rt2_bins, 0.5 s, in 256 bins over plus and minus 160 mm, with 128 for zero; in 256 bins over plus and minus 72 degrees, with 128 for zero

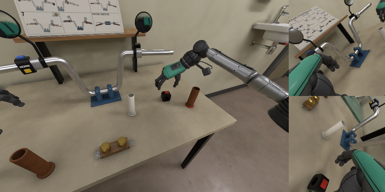R 648 -181 111, 26 2 -97, -9 100 0, 75, tips 15 2 124, 23 91 125, 6 92 126, -10 40 66, -21 39 60. L 422 349 186, 43 -17 -89, -83 31 -46, 66, tips 15 -6 124, 23 -87 126, 7 -87 125, -10 -41 66, -22 -39 59. Base. Head -6 26. Camera 197 -9 426, 76 -9 -64, -10 -100 2

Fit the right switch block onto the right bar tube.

0 137 120 82 128 128 127 66 128 130 128 128 127 128 128 126 128 128 128 128 128 128 127 128 128 128 128 128 128 80 128 128 128 128 128 128 128 128 128 128 128 128 128 128 128 128 128 128 128 128
